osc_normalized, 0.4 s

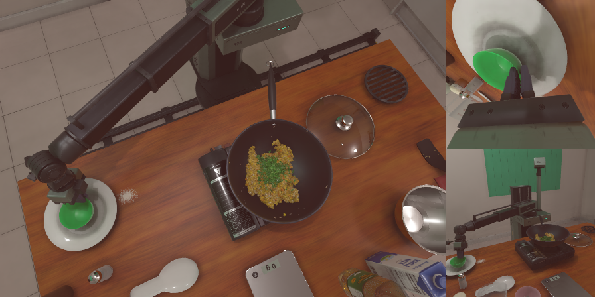R 484 -785 55, 30 -15 -94, -85 41 -34, 6. Camera 728 -420 840, -25 15 -96, 41 91 4

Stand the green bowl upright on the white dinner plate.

[0.001, -0.001, 0.021, -0.003, -0.005, 0.000, 1.00]
